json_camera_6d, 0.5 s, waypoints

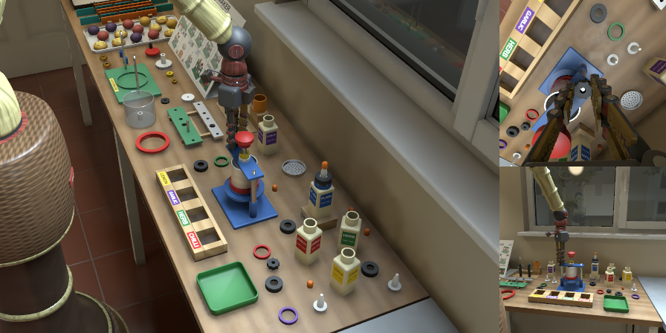R -39 -75 1597, -1 77 64, 42 -58 70, 25. Base. Camera 2001, 1 -77 -64
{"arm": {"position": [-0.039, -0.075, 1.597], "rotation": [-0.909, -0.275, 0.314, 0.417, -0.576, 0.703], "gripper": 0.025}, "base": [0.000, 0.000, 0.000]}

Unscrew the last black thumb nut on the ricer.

{"arm": {"position": [-0.039, -0.075, 1.597], "rotation": [-0.851, -0.344, 0.396, 0.525, -0.536, 0.661], "gripper": 0.041}, "base": [0.000, 0.000, 0.000]}
